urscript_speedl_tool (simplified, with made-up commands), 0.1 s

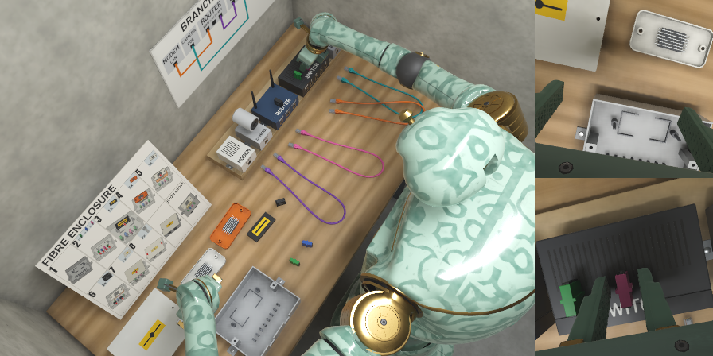R -10 1205 1007, -27 94 20, 58 -1 81, 28. L -298 1146 233, -22 96 16, 59 0 81, 110. Base. Camera 1303, -10 89 44, 99 11 0

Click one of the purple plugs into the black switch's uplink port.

right: speedl(in_tool([0.028, -0.004, -0.067, 0.00, 0.00, 0.00]), a=5)
right: rq_move(190)
left: speedl(in_tool([0.000, 0.000, 0.000, 0.00, 0.00, 0.00]), a=5)
left: rq_move(0)
set_base([0.000, 0.000, 0.00])
